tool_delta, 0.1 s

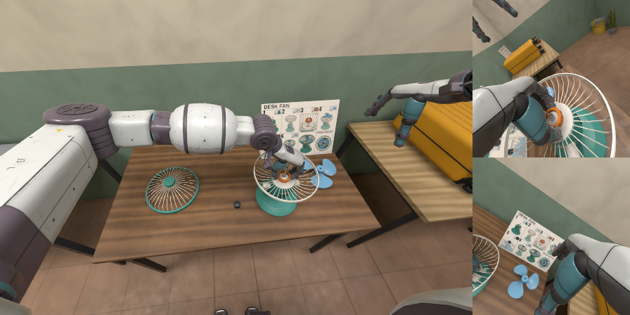R 463 345 416, 0 100 0, -7 0 100, 119, tips 21 -14 152, 30 130 154, 6 130 155. L 192 566 380, -1 100 2, -99 -1 -12, 43, tips 24 -26 153, 34 -90 154, 9 -89 154. Camera 760, 0 77 64, 100 0 0

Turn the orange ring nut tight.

R500500501500500500500i500500500 L498499499501501534485t498487498i500505499m500505498
